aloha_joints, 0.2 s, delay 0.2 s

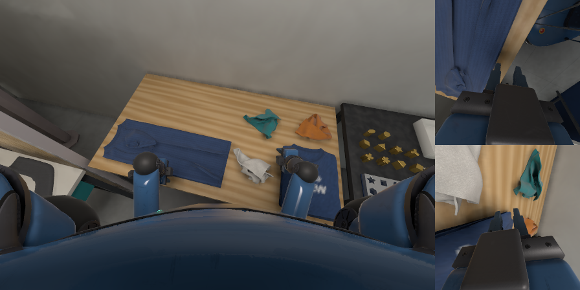R joints 22 -24 130 15 -69 -113, 409 -289 946, 64 1 -76, 76 1 64, 26. L joints 1 -23 138 0 -108 -91, 305 219 942, 12 0 -99, -99 -1 -12, 30. Torso joints 747. Base. Head 0 63. Camera 93 -3 1653, 46 0 -89, 0 -100 0
[0.023, -0.393, 2.401, 0.000, -1.889, -1.586, 0.32, 0.378, -0.424, 2.274, 0.269, -1.201, -1.977, 0.28, 0.747, 0.000, 0.000, 0.000, 0.001, 1.098]

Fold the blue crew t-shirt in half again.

[0.035, -0.391, 2.396, 0.005, -1.889, -1.597, 0.32, 0.365, -0.424, 2.276, 0.258, -1.200, -1.965, 0.28, 0.747, -0.006, -0.019, 0.013, 0.002, 1.098]
